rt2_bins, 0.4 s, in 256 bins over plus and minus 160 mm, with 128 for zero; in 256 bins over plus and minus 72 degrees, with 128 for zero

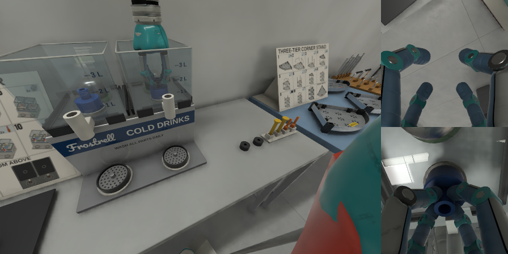R 483 -200 972, 1 0 -100, -93 -37 -1, 13, tips 0 -13 123, 13 0 122, 0 14 123, -13 0 123. L 272 428 943, 1 0 -100, 0 -100 0, 45, tips 0 30 123, 29 0 123, 0 -29 123, -29 0 123. Base. Head -38 40. Camera 143 -52 1103, 60 -47 -64, -62 -79 0

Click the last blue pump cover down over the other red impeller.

0 128 128 121 128 128 128 254 128 133 123 122 128 120 128 122 120 134 128 119 128 128 128 128 128 128 162 128 128 128 128 128 128 128 128 128 128 128 128 128 128 128 128 128
